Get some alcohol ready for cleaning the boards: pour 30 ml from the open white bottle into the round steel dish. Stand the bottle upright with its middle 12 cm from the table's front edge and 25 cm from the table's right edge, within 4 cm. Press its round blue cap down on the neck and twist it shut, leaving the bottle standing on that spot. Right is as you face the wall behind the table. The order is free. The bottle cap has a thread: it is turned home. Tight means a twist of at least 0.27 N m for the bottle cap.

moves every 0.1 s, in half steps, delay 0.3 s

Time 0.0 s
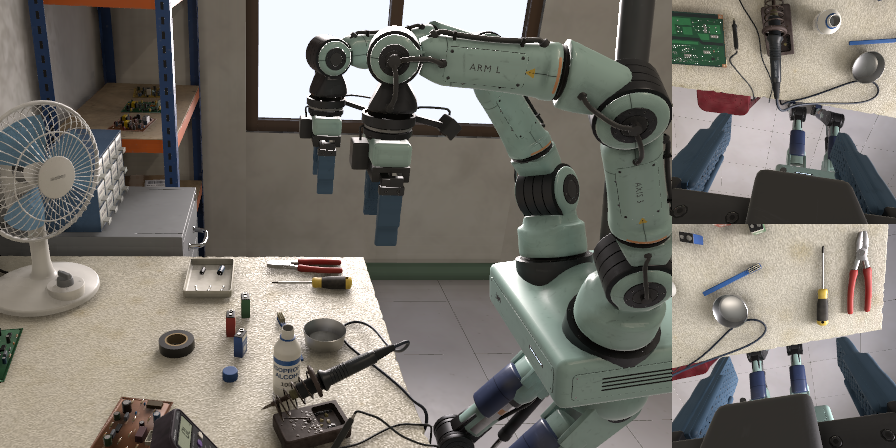C523 R504603533500600500490500600094e574545559 L524589453500600500490500600094e598541450

hold
R500494500 L500494500
R497478499e495478508 L497478499e500478500
R494456499e492454514 L496456500e499454498
R493436500499500503500e488430519 L493436500499500503500e498430497
R491432501e489418521 L493432500e500422496
R496438500500500500500e491418522 L496438498500500500500e501422494
R503452501e491418522 L503452501e503424493
R507474500e492438521 L507474500e505442492
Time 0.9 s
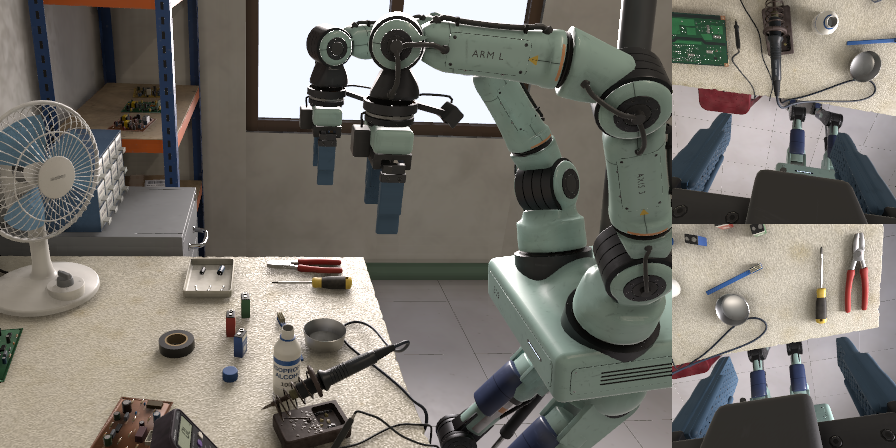C523 R503596533500600500490500600094e573537561 L523582453499600500490500600094e598533450

R507492500501500497500 L506492501501500497500
hold
hold
hold
hold
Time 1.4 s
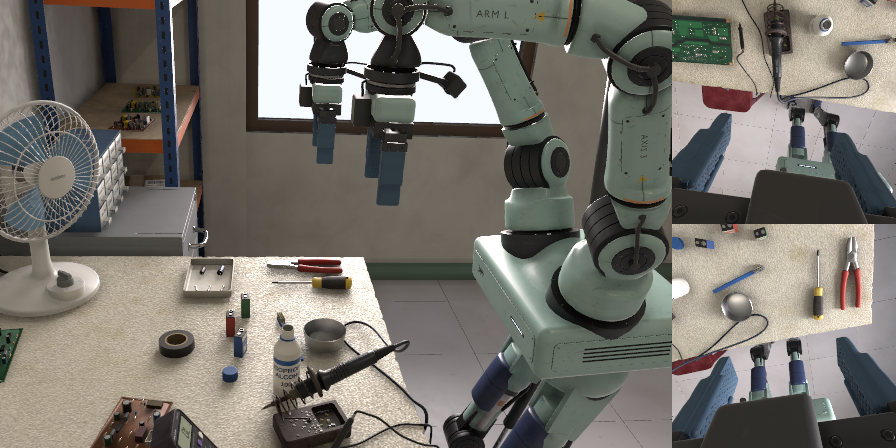C523 R503589533500600500490500600094e571526564 L523575453500600500490500600094e598522449

hold
hold
R499502498
R497508492498498504500
R488520481496494505500
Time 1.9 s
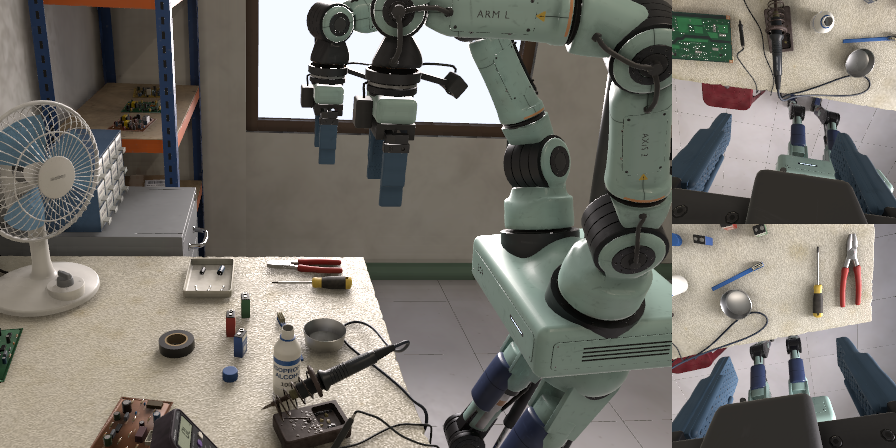C523 R504589533501600500490500600094e571526564 L524575453500600500490500600094e598523449

R481532470494488509500
R474546455490484511500
R473558442488480515500
R470570429486476518500
R468580419482472521500
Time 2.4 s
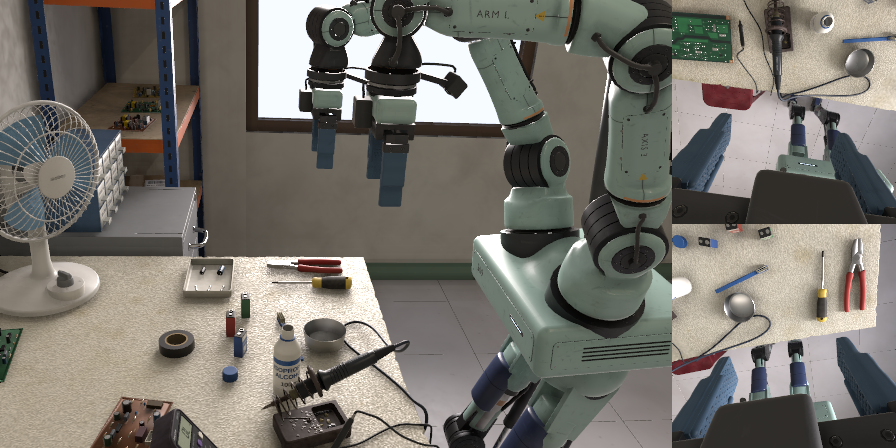C523 R502592530498600498487502599094e570527563 L524575453500600500490500600094e598523449

R467588410480470524500e477516474
R470596403477468527500e475518471
R474598398476468529500
R482600396475468532500
R489598396476470534500
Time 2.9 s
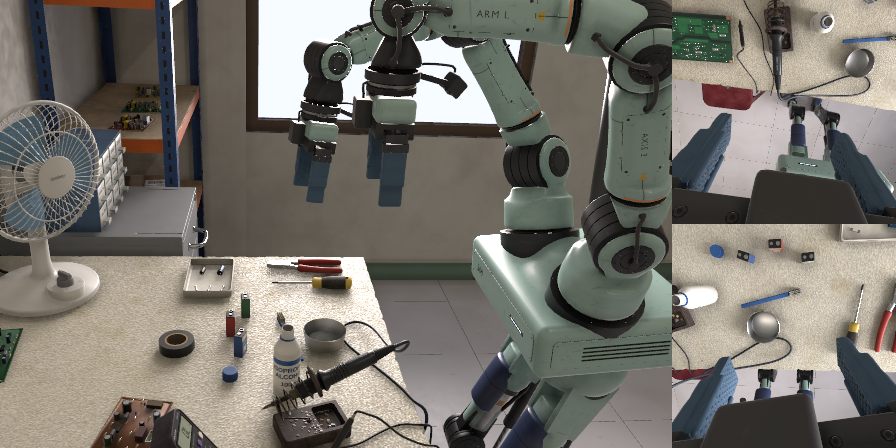C523 R497605517488599488472509596094e567529561 L524575453500600500490500600094e598523449

R497594401475472535500e473526468
R504588405476474537500e473526468
R510582414476476537500e474528467
R515574422477478538500
R520566433478480537500
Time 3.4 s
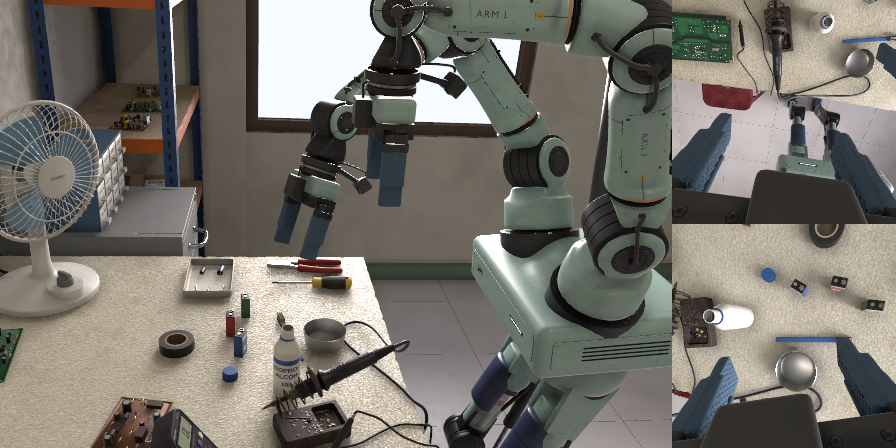C523 R493626496472590467448515584094e560535553 L524575453500600500490500600094e598523449

R524558445480484536500
R528548454484486534500e477530474
R529540463485490533500e478528476
R528532473489492531500e478528481
R526526481489494528500
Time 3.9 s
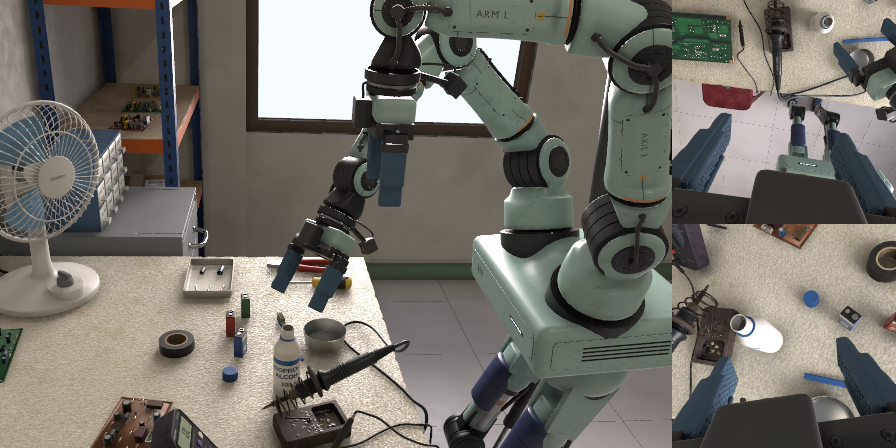C523 R496639482457575450434511574094e555540547 L524575453500600500490500600094e598523449

R523522488492496524500
R521516492494498520500
R517510494495498515500
R512506497497500511500e494512494
Re493508500
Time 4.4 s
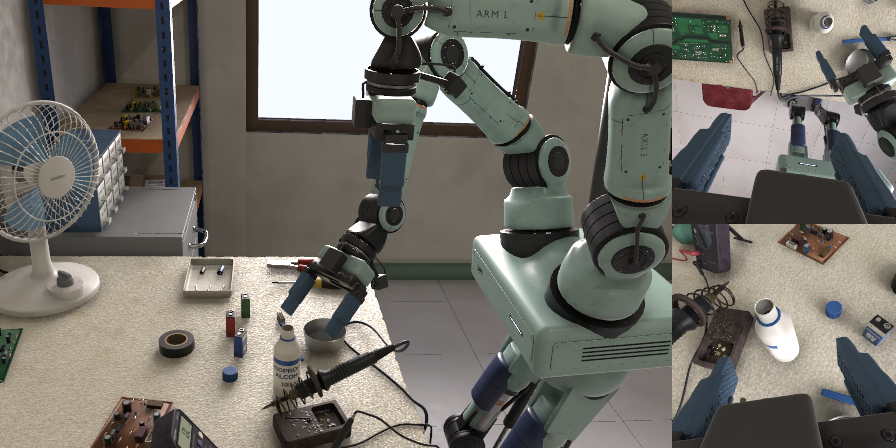C523 R501645477446562443429503570094e552545543 L524575453500600500490500600094e598523449

hold
R500500500499500503500
R500500500
hold
hold
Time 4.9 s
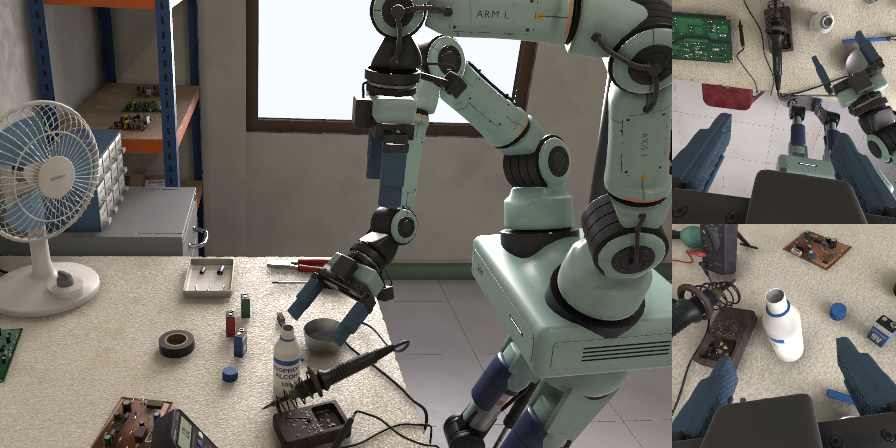C523 R503646477443558442429500570094e551546543 L524575453500600500490500600094e598522449

R489510490500500500495
R477520479500500500489
R465534467
R460542459500500500494
R455544455
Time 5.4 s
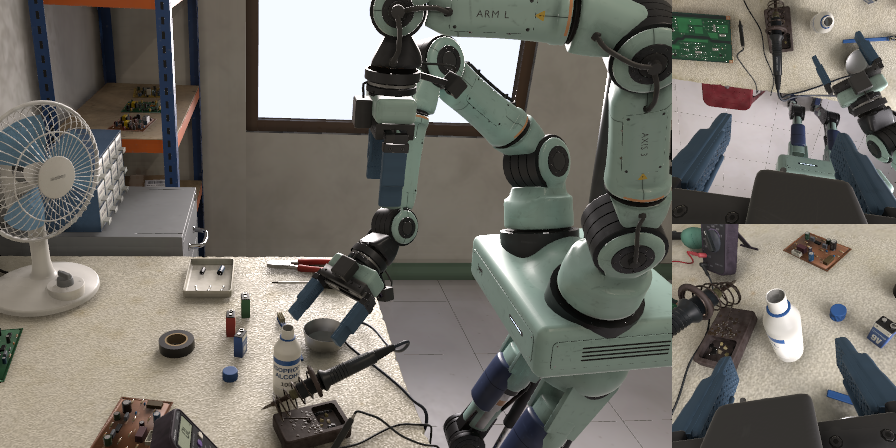C523 R502647476442557442429500570083e550548542 L524575453500600500490500600094e598522449

R455544455500500500496
R461538461
R468532468
R480520479
hold
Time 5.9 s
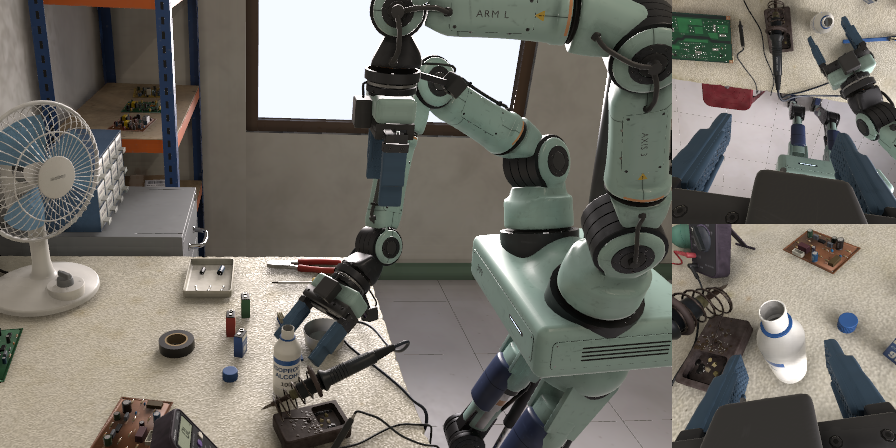C523 R494655468442557442429500570073e545558535 L524575453500600500490500600094e598522449

hold
R499500498500500500460
R500500500500500500460
R500500500500500500460
R500500500500500500460
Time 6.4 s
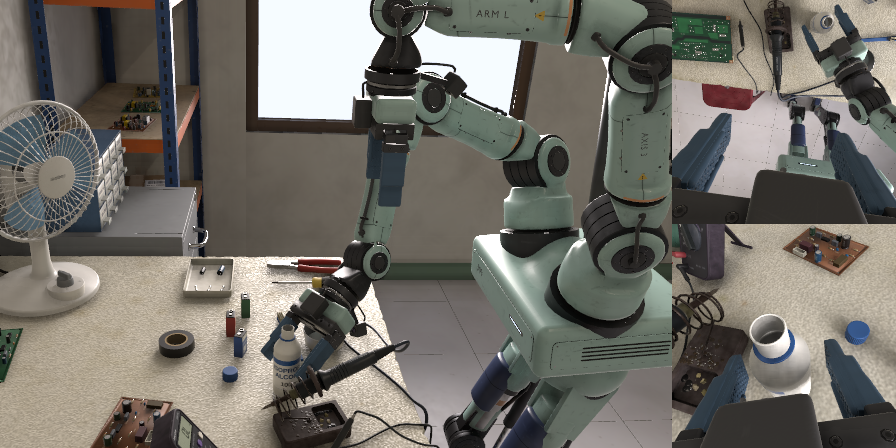C523 R491658465442557442429500570073e544561533 L524575453500600500490500600094e598522449

R500500500500500500490
R500500500500500500490
R500500500500500500490
hold
hold
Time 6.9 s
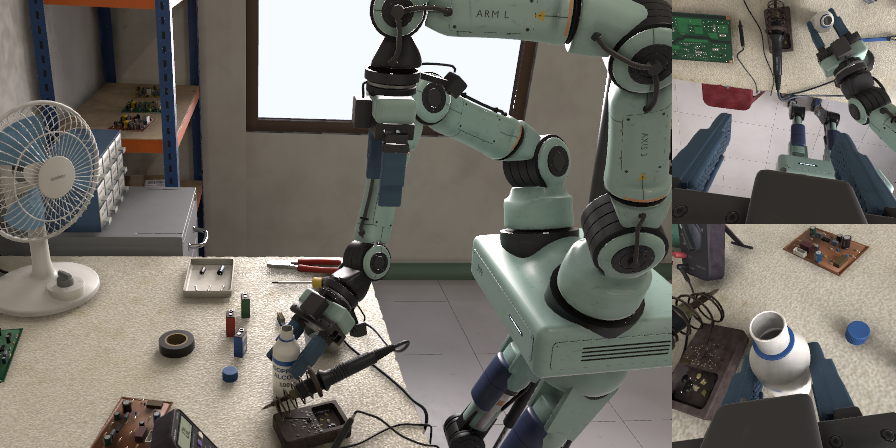C523 R491658465442557442429500570043e544561533 L524575453500600500490500600094e598522449

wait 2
R500478500
R499454503
R500424512505496504500
R502412529510490508500
R504430559520480521500
R506460588529468531500
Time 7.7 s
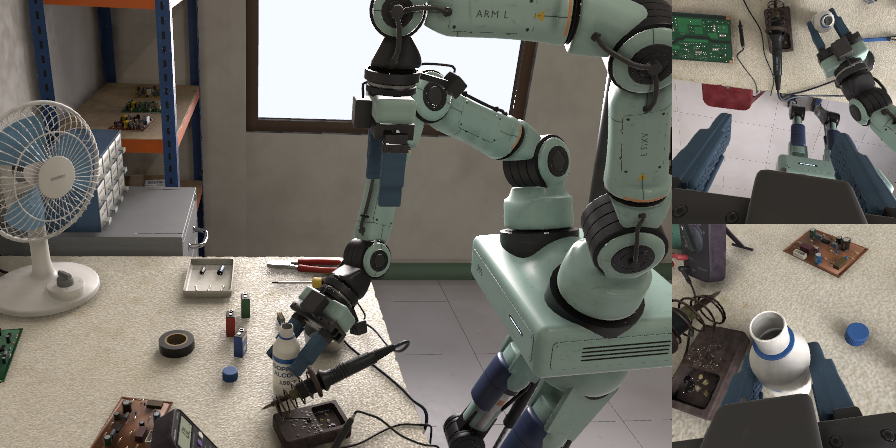C523 R491654465442557442429500570043e546557535 L524575453500600500490500600094e598522449

R505488610537462540500
R505502620541458543500
R507508623544456543500
R508510622544456543500
R507512616545456545500
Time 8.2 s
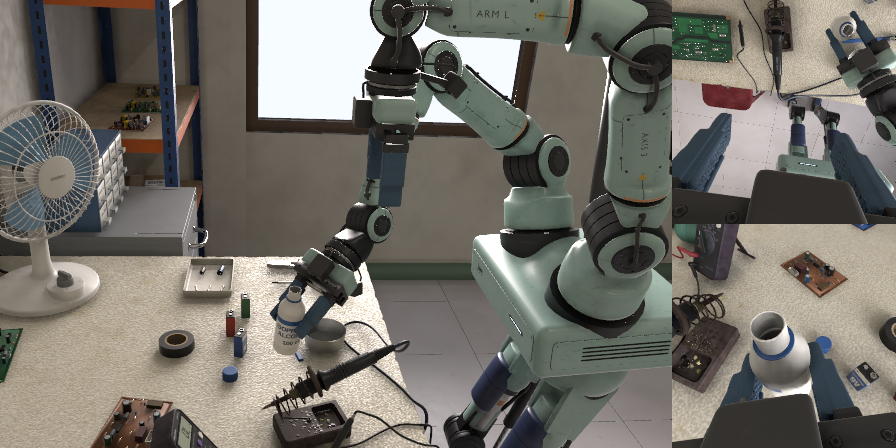C523 R492644479443557441420476555043e550547545 L524575453500600500490500600094e598522449

R504514604542458544500
R499516581539460544500
R494518558537462540500
R489518531534464540500
R486518511534466540500
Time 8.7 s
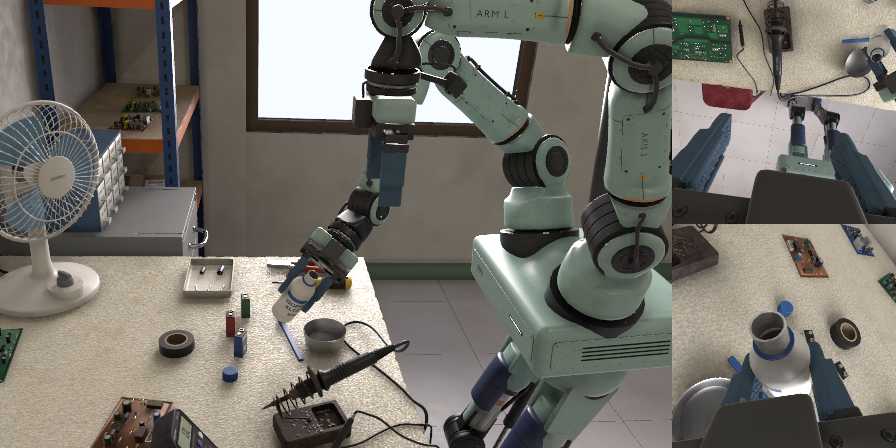C523 R493647501443557442422441519043e550544553 L524575453500600500490500600094e598522449

R483520499533466541500
R481518493533466541500
R481520493532468539500
R483518492531468537500
R486516492525474532500
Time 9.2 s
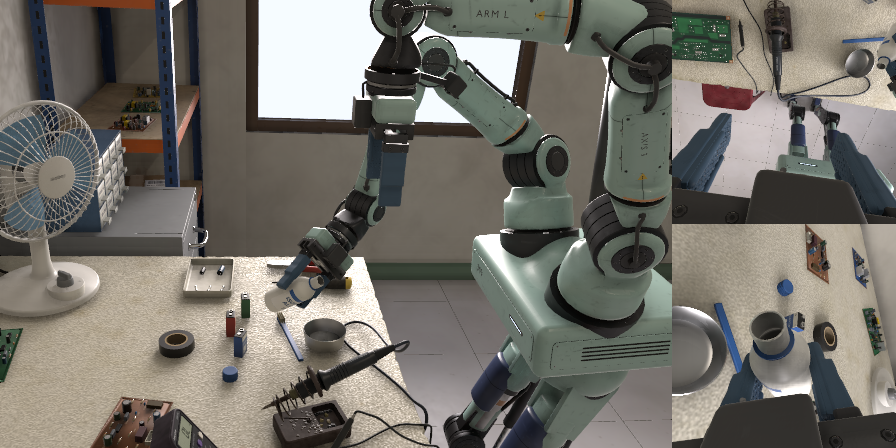C523 R491650506442556441440421486043e548547548 L524575453500600500490500600094e598522449

R490512495520480525500
R493508497512488516500
hold
hold
hold
